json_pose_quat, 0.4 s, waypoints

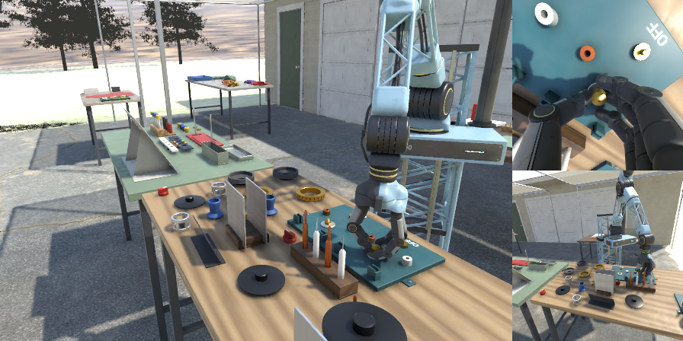R 647 -121 902, 0 0 -100, 4 100 0, 17, tips 0 -19 175, 30 6 174, 0 21 179, -30 7 174. Base. Camera 1430 -120 1362, -88 -35 -33, -36 93 -3
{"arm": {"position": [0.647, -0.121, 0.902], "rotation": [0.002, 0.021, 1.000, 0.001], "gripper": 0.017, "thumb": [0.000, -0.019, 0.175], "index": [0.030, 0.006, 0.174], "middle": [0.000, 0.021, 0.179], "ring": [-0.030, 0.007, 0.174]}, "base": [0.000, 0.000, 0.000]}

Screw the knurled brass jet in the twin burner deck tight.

{"arm": {"position": [0.647, -0.119, 0.902], "rotation": [0.001, 0.441, 0.898, -0.002], "gripper": 0.002, "thumb": [0.000, 0.001, 0.166], "index": [0.030, 0.005, 0.173], "middle": [0.000, 0.005, 0.173], "ring": [-0.030, 0.006, 0.173]}, "base": [0.000, 0.000, 0.001]}
